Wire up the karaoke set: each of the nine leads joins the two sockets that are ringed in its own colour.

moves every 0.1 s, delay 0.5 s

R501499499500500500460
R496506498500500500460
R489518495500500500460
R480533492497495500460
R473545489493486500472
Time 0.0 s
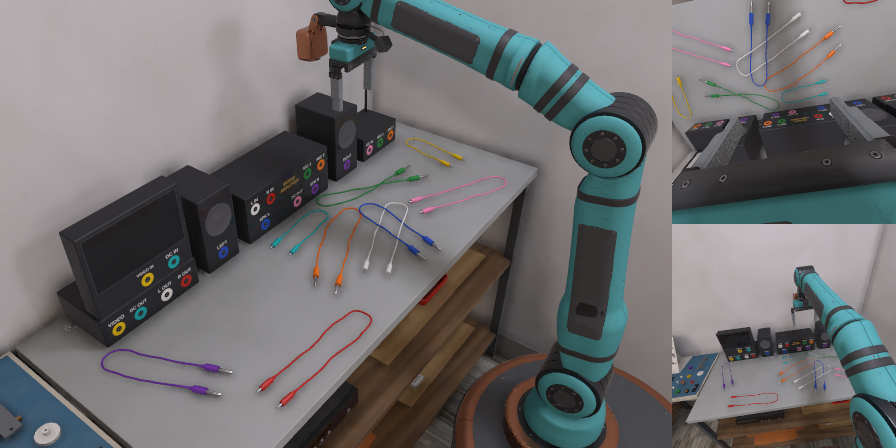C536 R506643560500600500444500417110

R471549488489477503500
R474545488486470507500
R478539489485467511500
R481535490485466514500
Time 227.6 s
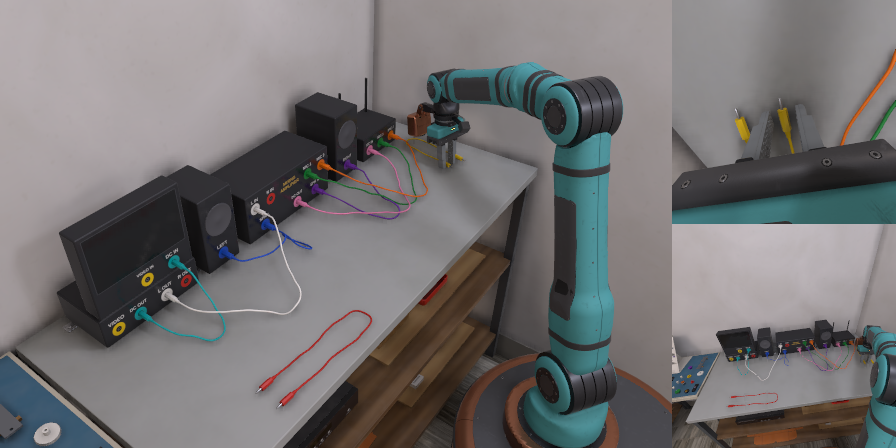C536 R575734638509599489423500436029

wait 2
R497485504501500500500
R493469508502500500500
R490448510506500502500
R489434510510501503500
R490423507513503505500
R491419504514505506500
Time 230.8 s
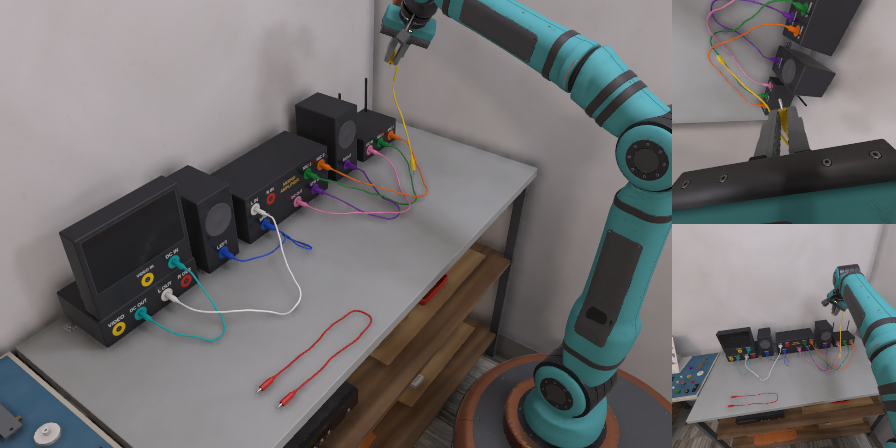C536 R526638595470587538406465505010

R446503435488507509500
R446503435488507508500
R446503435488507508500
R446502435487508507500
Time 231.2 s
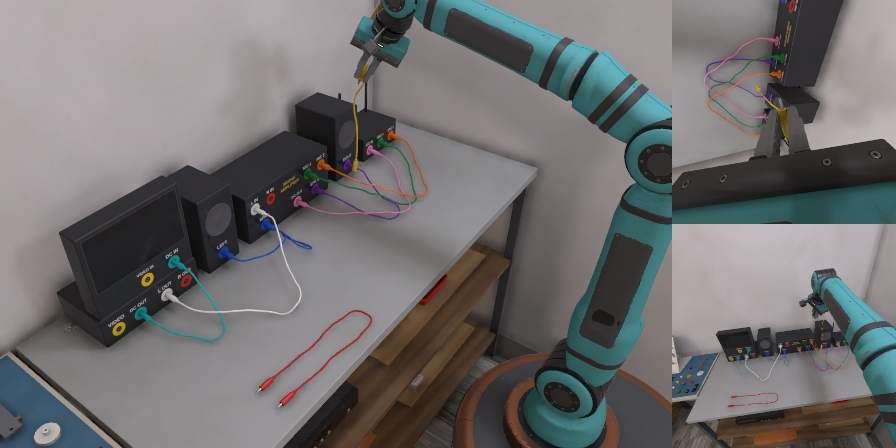C536 R508639574462587532412456517010

R445503435487508507500
R445504435486508506500
R447506435486508505500
R449510435486509504500
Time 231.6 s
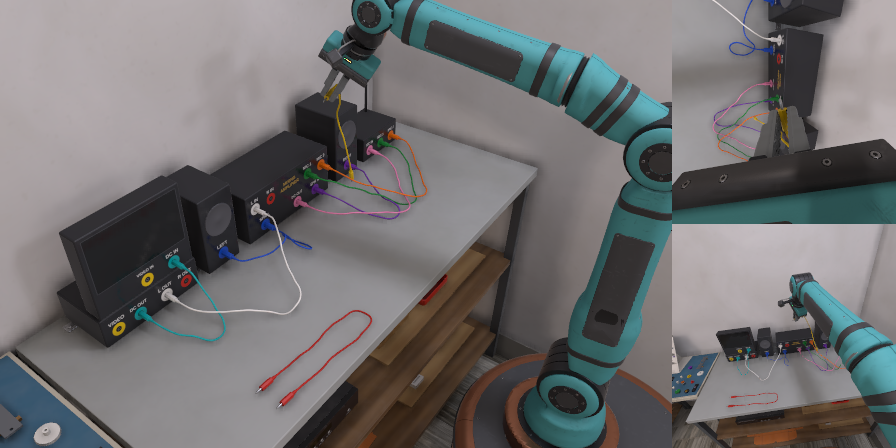C536 R490640553456587524419450530010

R452517434486509502500
R456525434485510500500
R462533435485510498500
R467540437485511497500
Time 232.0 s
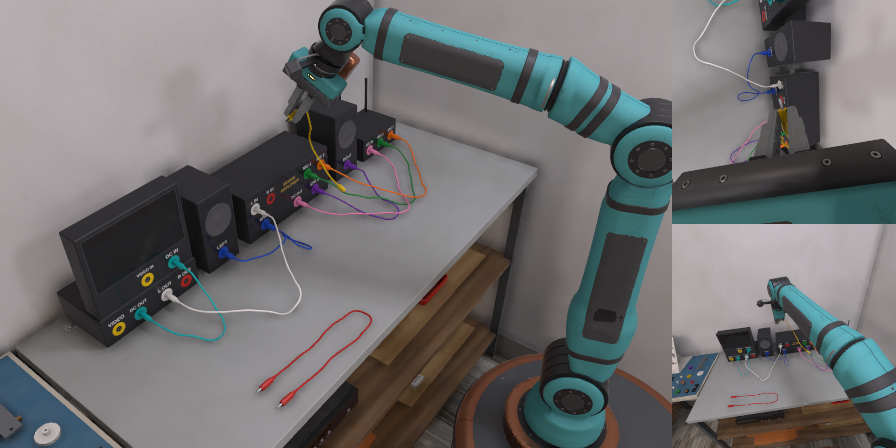C536 R472641533452586517426450545010

R472547439486512495500
R475551440487513494500
R477554441488514493500
R478555443488514492500
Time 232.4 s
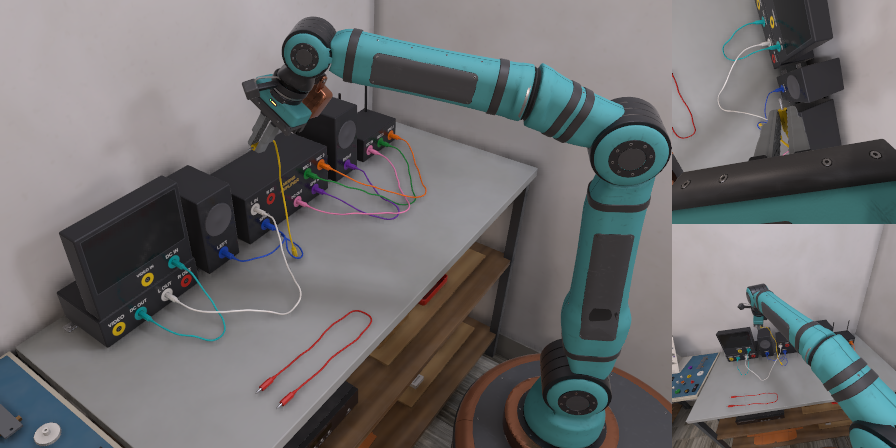C536 R456647511451587509433457560010

R478557446489513492500
R478559449490512491500
R478561452492511491500
R478563456494510490500
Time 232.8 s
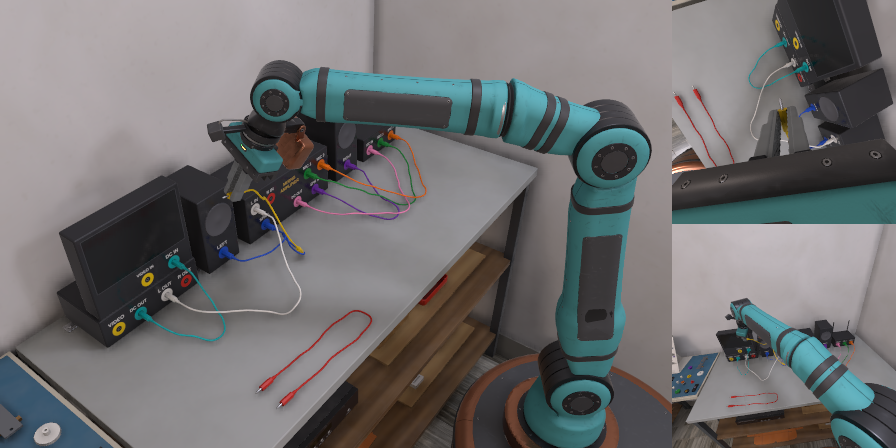C536 R447662491457590501441470575010

R478565460495509490500
R478568464496508490500
R478569467497506490500
R479569470499504490500
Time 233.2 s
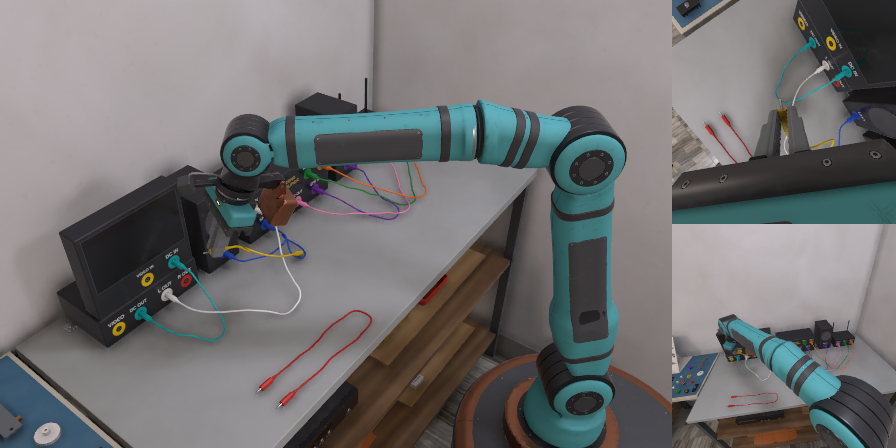C536 R439681474465594497451485586010

R482566475500503490500
R486562480500501491500
R491552487500501494500
R496541493500500496500
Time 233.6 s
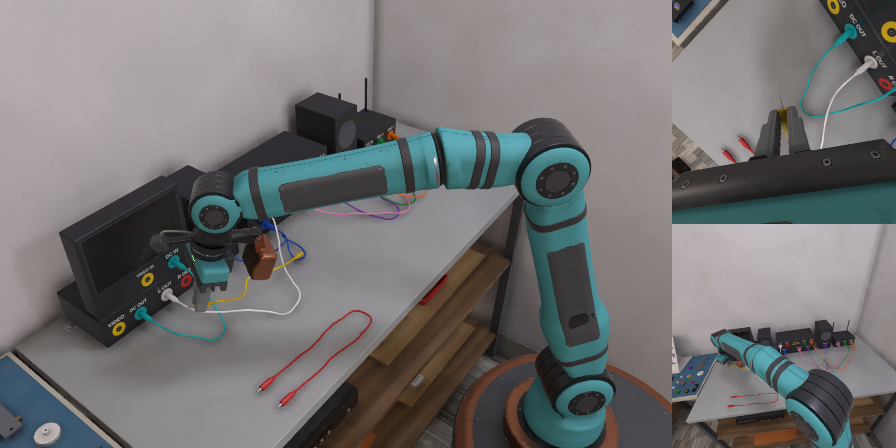C536 R431703461475597495459495591010

R499525497
R501512499
hold
hold
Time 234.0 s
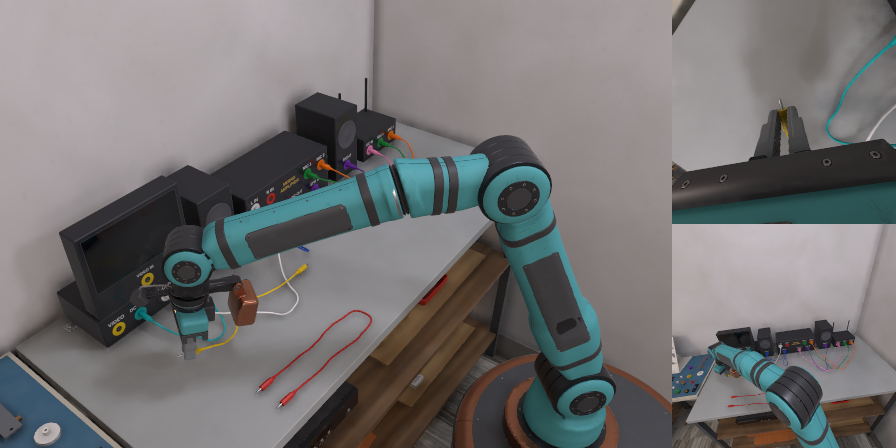C536 R424725453486599495462500592010

R501499500500500500519
hold
hold
hold
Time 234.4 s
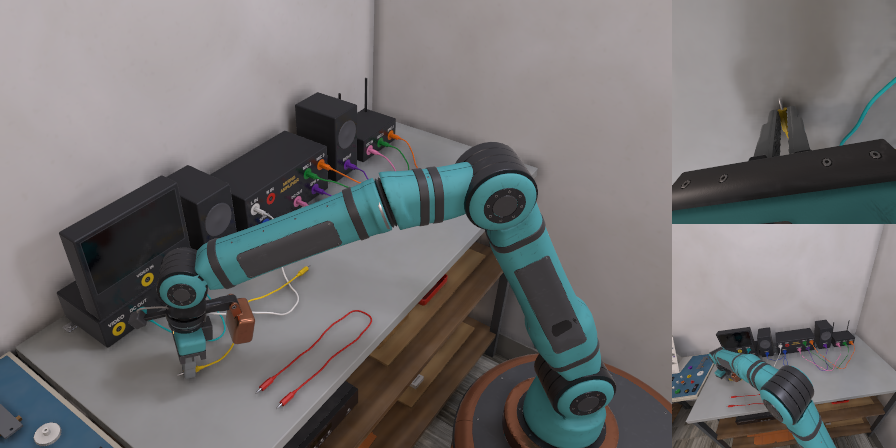C536 R424734451489599495462500593010

R501496500
R501485500
R502473501500498501500
R502470501498489503500
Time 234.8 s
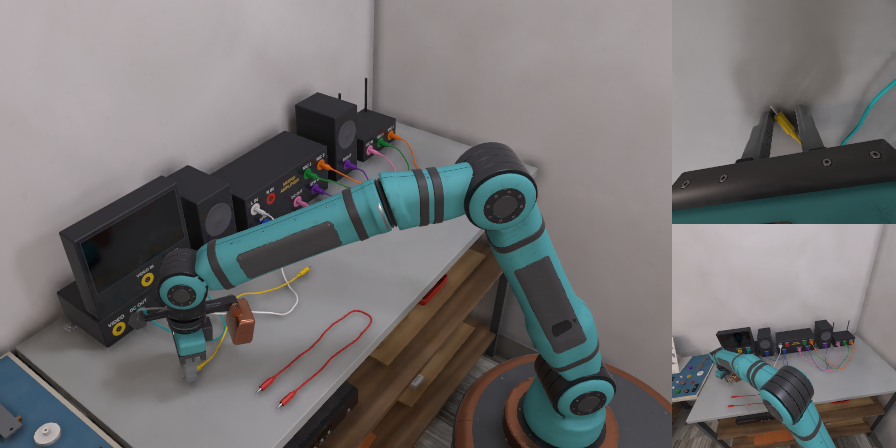C536 R424734451489599495462500593029

R503475502497479506500
R502484502496470509500
R502489502496465512500
R501492502496463514500
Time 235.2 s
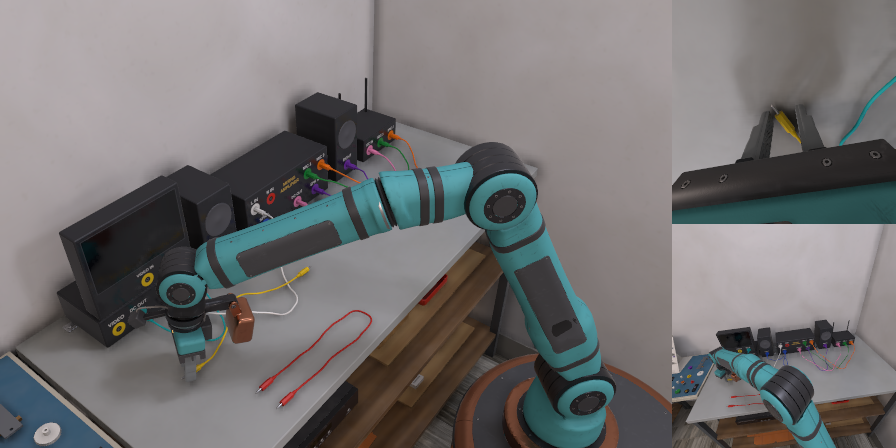C536 R423732451489599495462500592029

R500494502497463515500
R500495501499464516500
R501494501500464518500
R501494501502465519500
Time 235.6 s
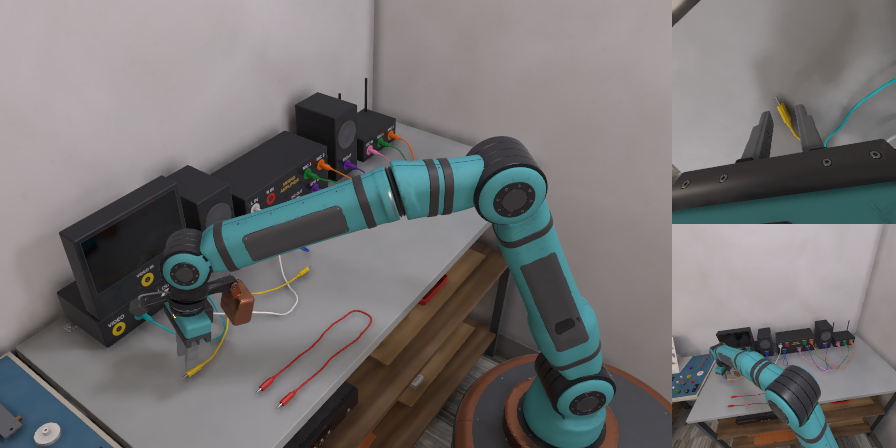C536 R424725452484598488441500581029

R501494501503465520500
R501494501505466521500
R501494501506467522500
R501494501507468522500
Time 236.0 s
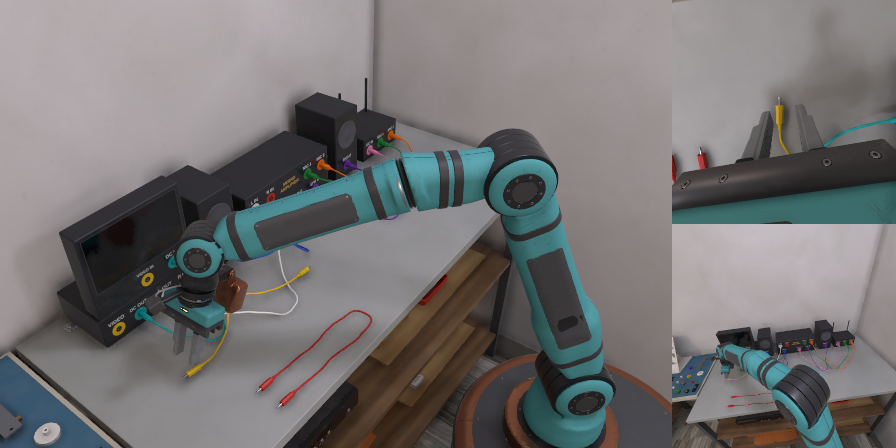C536 R424723452475594477414490550029

R501494501508468523500
R501494501510469524500
R501494501512470525500
R502494501513472525500
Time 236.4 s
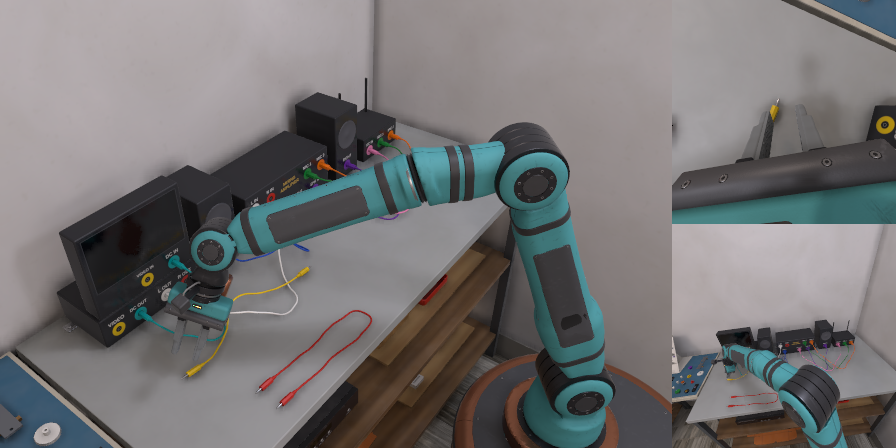C536 R424722452466588468406468513029

R502494501514473525500
R503493501516473525500
R503493501518474526500
R503494501519475525500
